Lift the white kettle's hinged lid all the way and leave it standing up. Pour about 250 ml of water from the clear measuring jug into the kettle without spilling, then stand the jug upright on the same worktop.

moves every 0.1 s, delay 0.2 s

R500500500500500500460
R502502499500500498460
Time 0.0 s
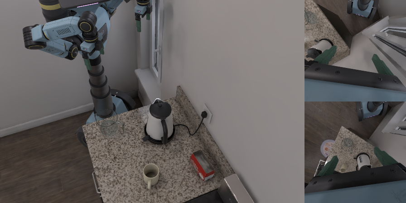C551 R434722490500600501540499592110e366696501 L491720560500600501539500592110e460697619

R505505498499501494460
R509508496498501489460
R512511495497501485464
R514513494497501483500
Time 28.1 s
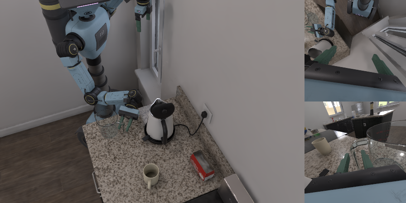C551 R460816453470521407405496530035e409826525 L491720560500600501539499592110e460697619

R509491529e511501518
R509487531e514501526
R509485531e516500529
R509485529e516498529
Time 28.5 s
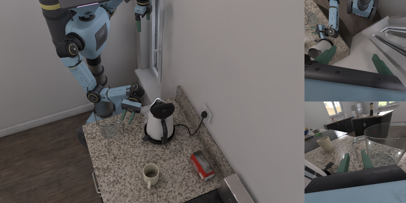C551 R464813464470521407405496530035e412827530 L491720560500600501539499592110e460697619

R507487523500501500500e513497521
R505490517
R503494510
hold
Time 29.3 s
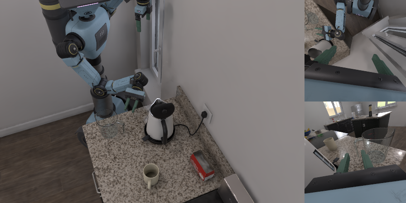C551 R468805477470521407405496530035e420826543 L491720560500600501539499592110e460697619

hold
hold
hold
hold
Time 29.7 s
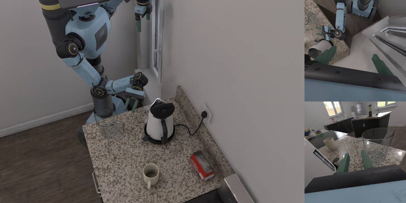C551 R468805477470521407405496530035e420826543 L491720560500600501539500592110e460697619

hold
hold
hold
hold
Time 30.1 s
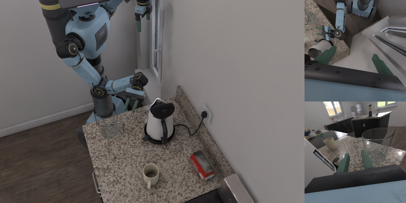C551 R468805477470521407405496530035e420826543 L491720560500600501539500592110e460697619

hold
hold
hold
hold
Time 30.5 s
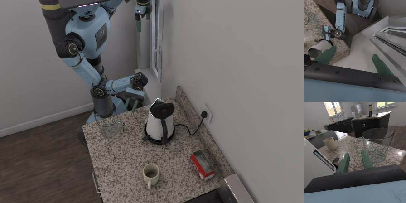C551 R468805477470521407405496530035e420826543 L491720560500600501539499592110e460697619

done
